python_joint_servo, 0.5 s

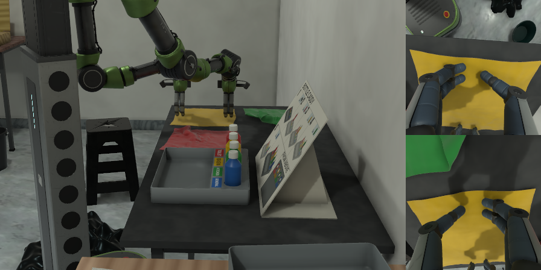R joints -29 33 56 21 -55 145, 624 118 27, 0 -1 -100, -54 -84 1, 29, tips 0 -23 145, 12 23 146, -12 23 147. L joints -9 -5 108 -36 -86 -117, 458 226 27, -1 -1 -100, 54 84 -1, 26, tips 0 21 145, 12 -22 146, -12 -22 146. Torso joints 649. Base. Camera -511 -1743 654, 45 83 -32, 88 -48 0
right.servo_j([-0.510, 0.576, 0.977, 0.367, -0.958, 2.530])
right.gripper.move(0.029)
right.move_thumb(0.000, -0.023, 0.145)
right.move_index(0.012, 0.023, 0.146)
right.move_middle(-0.012, 0.023, 0.147)
left.servo_j([-0.155, -0.096, 1.890, -0.621, -1.494, -2.042])
left.gripper.move(0.026)
left.move_thumb(0.000, 0.021, 0.145)
left.move_index(0.012, -0.022, 0.146)
left.move_middle(-0.012, -0.022, 0.146)
torso.move(0.649)
base.move(0.000, 0.000, 0.000)

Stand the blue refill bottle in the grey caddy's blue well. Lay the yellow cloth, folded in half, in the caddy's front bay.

right.servo_j([-0.510, 0.577, 0.956, 0.373, -0.937, 2.520])
right.gripper.move(0.030)
right.move_thumb(0.000, -0.024, 0.145)
right.move_index(0.012, 0.024, 0.147)
left.servo_j([-0.155, -0.099, 1.875, -0.622, -1.478, -2.030])
left.gripper.move(0.030)
left.move_thumb(0.000, 0.024, 0.145)
left.move_index(0.012, -0.023, 0.147)
left.move_middle(-0.012, -0.023, 0.147)
